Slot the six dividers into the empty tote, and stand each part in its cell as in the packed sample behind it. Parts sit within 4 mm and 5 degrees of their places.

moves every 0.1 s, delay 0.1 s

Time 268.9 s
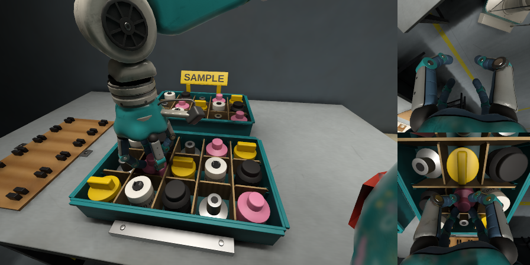C536 R477553301499600503420501440030t500479623i521500623m500522623r479500623e535478337 L380522235500600500599500514056t500535623i535500623m500466623r465500623e375456164 E463537

R501497499t500496500i505500500m500504500r495500500
R502487500t500488500i513500500m500512500r487500500
R505475504t500488500
R516466515499500500500
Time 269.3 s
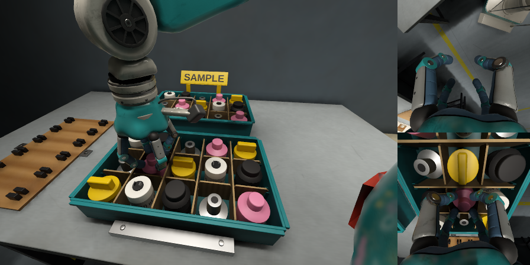C536 R478550302499600503420501439045t500471623i528500623m500529623r471500623e537475338 L380522235500600500599500514056t500535623i535500623m500466623r465500623e375456164 E463537

R529463525
R538464534e551470509 Le500501500
R543469538e556472504
R544472539499500499500
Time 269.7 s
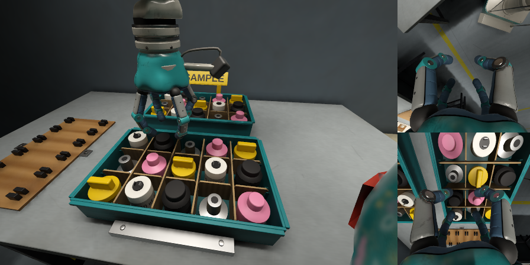C536 R490535314499600502420500439056t500465623i534500623m500534623r466500623e558463342 L380522235500600500599500514056t500535623i535500623m500466623r465500623e375456164 E463537

R545474540
R546476541
R545478540
R541481536
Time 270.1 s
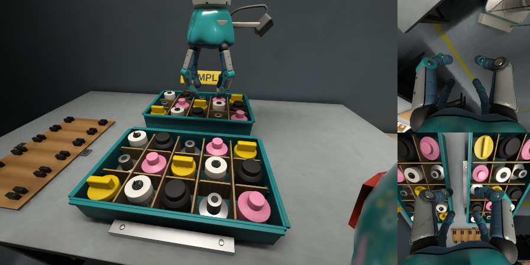C536 R510524331499600501420500439056t500465623i534500623m500534623r465500623e583455337 L380521235500600500599500514056t500535623i535500623m500466623r465500623e375456164 E463537

R535485530
R527491524
R520497518499500499500e514495493
R511501510
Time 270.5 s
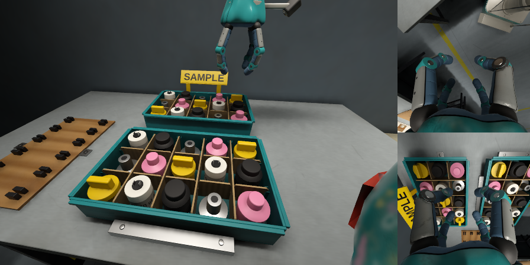C536 R523519344499600500420500439056t500465623i534500623m500534623r465500623e594452333 L380521235500600500599500514056t500535623i535500623m500466623r465500623e375456164 E463537

R504502504
hold
hold
R501499499
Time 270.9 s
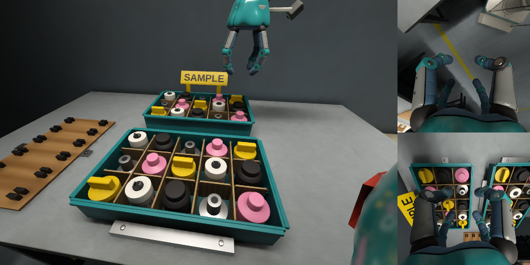C536 R525521345500600500420500439056t500465623i534500623m500534623r465500623e595453332 L380522235500600500599500514056t500535623i535500623m500466623r465500623e375456164 E463537

hold
hold
hold
hold
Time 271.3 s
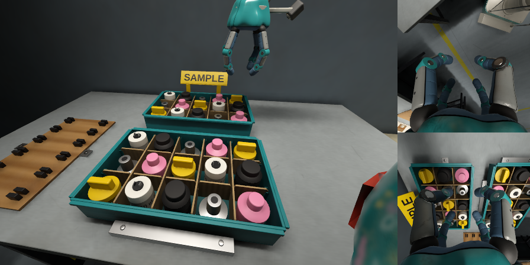C536 R526521345500600500420500439056t500465623i534500623m500534623r465500623e595453332 L380522235500600500599500514056t500535623i535500623m500466623r465500623e375456164 E463537

hold
hold
hold
hold
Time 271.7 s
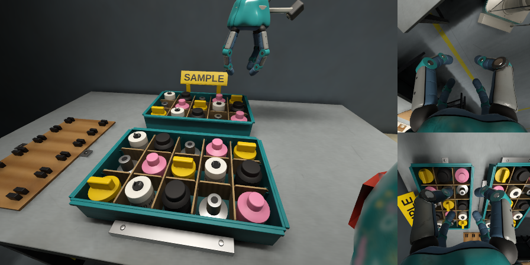C536 R526521345500600500420500439056t500465623i534500623m500534623r465500623e595453332 L380522235500600500599500514056t500535623i535500623m500466623r465500623e375456164 E463537

done
